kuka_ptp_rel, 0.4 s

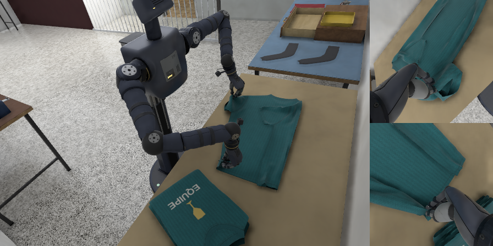R joints 63 32 -81 86 69 -83 46, 489 -139 60, -61 -7 -79, 78 9 -62, 0, tips 15 38 125, 21 52 126, 4 51 125, -12 47 122, -28 49 109. L joints 7 91 -50 141 32 -51 63, 293 309 82, -24 4 -97, -96 13 24, 0, tips 15 -39 125, 21 -52 126, 7 -52 126, -13 -47 122, -28 -49 109. Torso joints 753. Base. Camera 858 -744 942, -52 54 -66, 79 59 -15

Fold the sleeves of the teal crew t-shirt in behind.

R: PTP_REL {A1 -0.04, A2 0.02, A3 0.01, A4 -0.18, A5 0.05, A6 0.10, A7 -0.20}
L: PTP_REL {A1 6.74, A2 -4.60, A3 6.25, A4 -4.27, A5 17.91, A6 -9.65, A7 -12.53}
L: SET_index({index_x -0.6, index_y 1.3, index_z -0.4})
SET_base({forward -0.1, left 0.0, turn_left 0.04})
